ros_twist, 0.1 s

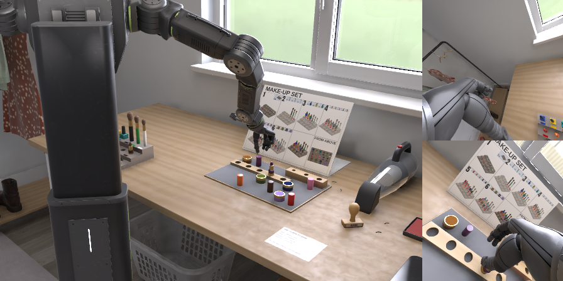R 194 -607 872, 0 1 -100, 58 -82 0, 28, tips 12 19 105, 20 59 105, 5 59 105, -8 33 55, -18 33 50. L 546 32 1351, 0 0 -100, -100 0 0, 81, tips 13 10 103, 18 -89 104, 3 -90 105, -11 -90 102, -24 -88 86. Base. Camera -1330 -223 1511, 92 -12 -36, -13 -99 0

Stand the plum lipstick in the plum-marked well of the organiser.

right_twist: {linear: {x: -0.072, y: -0.062, z: -0.033}, angular: {x: 0.00, y: 0.00, z: 0.00}}
right_gripper: {position: 0.028}
right_thumb: {thumb_x: 0.000, thumb_y: 0.000, thumb_z: 0.000}
right_index: {index_x: 0.000, index_y: 0.000, index_z: 0.000}
right_middle: {middle_x: 0.000, middle_y: 0.000, middle_z: 0.000}
right_ring: {ring_x: 0.000, ring_y: 0.000, ring_z: 0.000}
right_little: {little_x: 0.000, little_y: 0.000, little_z: 0.000}
left_twist: {linear: {x: 0.000, y: 0.000, z: 0.000}, angular: {x: 0.00, y: 0.00, z: 0.00}}
left_gripper: {position: 0.081}
left_thumb: {thumb_x: 0.000, thumb_y: 0.000, thumb_z: 0.000}
left_index: {index_x: 0.000, index_y: 0.000, index_z: 0.000}
left_middle: {middle_x: 0.000, middle_y: 0.000, middle_z: 0.000}
left_ring: {ring_x: 0.000, ring_y: 0.000, ring_z: 0.000}
left_little: {little_x: 0.000, little_y: 0.000, little_z: 0.000}
cmd_vel: {linear: {x: 0.000, y: 0.000}, angular: {z: 0.00}}
